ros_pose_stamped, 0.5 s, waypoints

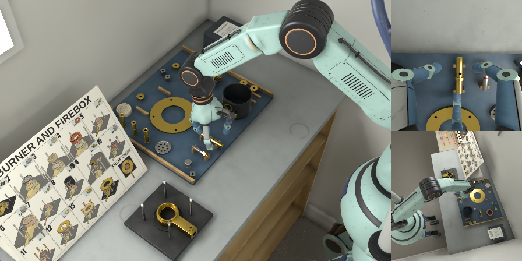R 485 137 35, -25 -1 -97, 48 87 -13, 69, tips 0 -41 143, 35 20 143, -39 23 144. Base. Camera -48 901 1229, 39 -49 -78, -79 -61 0
pose: {position: {x: 0.4851, y: 0.1370, z: 0.0350}, orientation: {x: -0.252, y: -0.959, z: 0.035, w: 0.121}}
gripper: {position: 0.0685}
thumb: {thumb_x: 0.0000, thumb_y: -0.0413, thumb_z: 0.1431}
index: {index_x: 0.0350, index_y: 0.0203, index_z: 0.1433}
middle: {middle_x: -0.0388, middle_y: 0.0228, middle_z: 0.1436}
base: {forward: 0.0000, left: 0.0000, turn_left: 0.000}

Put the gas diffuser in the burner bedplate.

pose: {position: {x: 0.4388, y: 0.1290, z: 0.0346}, orientation: {x: -0.252, y: -0.959, z: 0.035, w: 0.122}}
gripper: {position: 0.0624}
index: {index_x: 0.0353, index_y: 0.0204, index_z: 0.1433}
middle: {middle_x: -0.0292, middle_y: 0.0161, middle_z: 0.1418}
